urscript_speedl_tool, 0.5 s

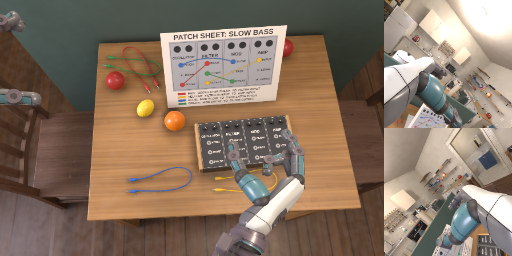R 135 602 192, -18 22 96, 98 -9 20, 57, tips 22 3 153, 22 108 154, 8 54 93. L -279 453 287, 93 16 34, 32 13 -94, 119, tips 21 13 152, 30 -130 154, 6 -130 154. Base. Camera 1154, 0 94 35, 100 0 0

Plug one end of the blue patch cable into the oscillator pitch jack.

speedl(in_tool([-0.127, -0.097, 0.050, 0.71, -0.14, -0.09]), a=5) # right
rq_move(194) # right
set_thumb([0.004, 0.033, -0.041]) # right
set_index([0.007, -0.035, -0.039]) # right
set_middle([0.000, 0.000, 0.000]) # right
speedl(in_tool([0.000, 0.000, 0.000, 0.00, 0.00, 0.00]), a=5) # left
rq_move(0) # left
set_thumb([0.000, 0.000, 0.000]) # left
set_index([0.000, 0.000, 0.000]) # left
set_middle([0.000, 0.000, 0.000]) # left
set_base([0.000, 0.000, 0.000])
